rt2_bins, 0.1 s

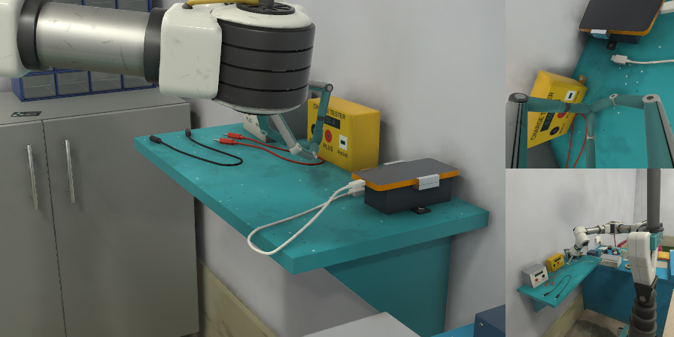R 638 10 34, 65 4 -76, -76 -3 -65, 0, tips 0 -6 166, 6 3 168, -5 5 167. Camera 190 -1012 375, 29 91 -31, 95 -31 -1

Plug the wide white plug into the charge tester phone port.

0 121 114 126 127 138 128 229 128 126 128 130 130 128 126 129 129
